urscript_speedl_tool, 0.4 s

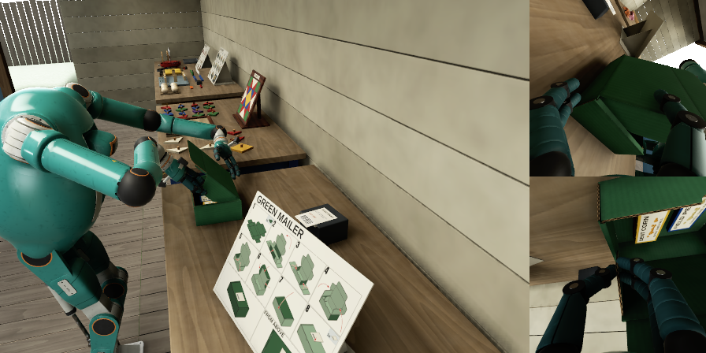R -229 588 1170, 68 72 14, -14 -5 99, 0, tips 0 -7 145, 12 6 146, -12 8 146. L -172 613 1423, 22 28 -94, -50 -79 -35, 106, tips 0 61 146, 12 -61 147, -12 -62 147. Base. Camera 1500, -1 42 91, 100 3 0

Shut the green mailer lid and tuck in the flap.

speedl(in_tool([0.000, 0.000, 0.000, 0.00, 0.00, 0.00]), a=5) # right
rq_move(255) # right
set_thumb([0.000, 0.000, 0.000]) # right
set_index([0.000, 0.000, 0.000]) # right
set_middle([0.000, 0.000, 0.000]) # right
speedl(in_tool([0.009, 0.031, 0.115, -0.02, 0.00, 0.04]), a=5) # left
rq_move(69) # left
set_thumb([0.000, -0.025, 0.004]) # left
set_index([0.000, 0.020, 0.004]) # left
set_middle([0.000, 0.018, 0.003]) # left
set_base([0.000, 0.000, 0.000])
